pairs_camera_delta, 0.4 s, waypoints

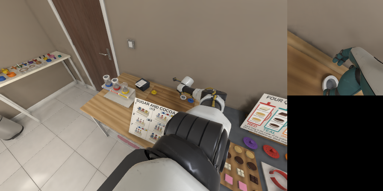R 375 -42 942, 0 68 73, 52 -63 58, 68, tips 15 5 124, 24 88 125, 6 89 125, -10 40 66, -21 39 59. Base. Head -49 47. Camera 757, 0 -68 -73

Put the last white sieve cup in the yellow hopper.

position x=+32 y=+36 z=+7 rotation rx=-0.1 ry=+0.8 rz=+0.2 thumb thumb_x=+0 thumb_y=+0 thumb_z=+0 index index_x=+0 index_y=+0 index_z=+0 middle middle_x=+0 middle_y=+0 middle_z=+0 ring ring_x=+0 ring_y=+1 ring_z=-1 little little_x=+0 little_y=+0 little_z=-1 | base forward=+0 left=+0 turn_left=+0.0
